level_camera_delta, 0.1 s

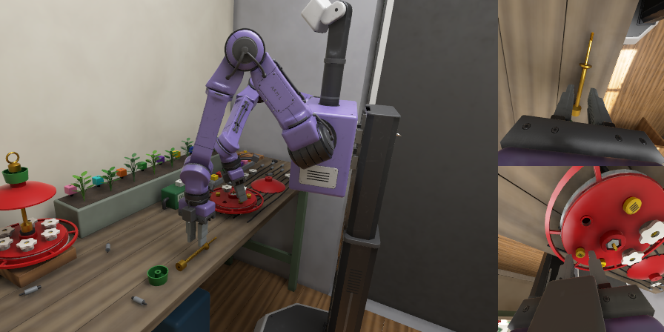R -1 506 1091, 30 95 9, -30 0 95, 29. L -125 521 813, 0 100 0, 88 0 -48, 28. Base. Camera 1381, 2 33 94, 100 -5 0

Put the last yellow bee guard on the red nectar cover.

R501477525499509502501 L500500500 B500500500
